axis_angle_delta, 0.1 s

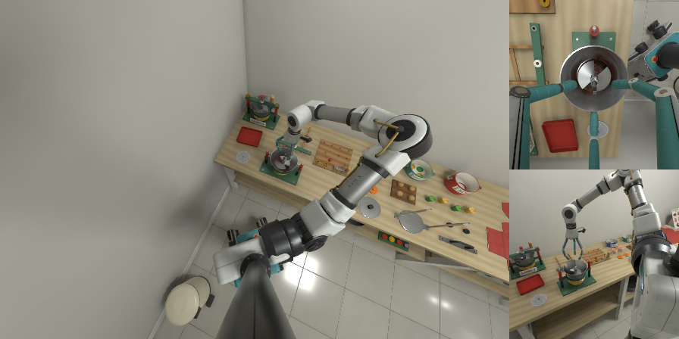R 442 -352 1042, 0 0 -100, -30 95 0, 65, tips 0 -39 199, 34 20 199, -33 19 199. Camera 48 -29 1892, 38 -13 -92, -32 -95 0

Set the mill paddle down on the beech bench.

position: 0.0 0.1 -1.2; rotation: -0.24 -0.97 0.00 0.4; gripper: 6.5; thumb: 0.0 0.0 0.0; index: 0.0 0.0 0.0; middle: 0.0 0.0 0.0
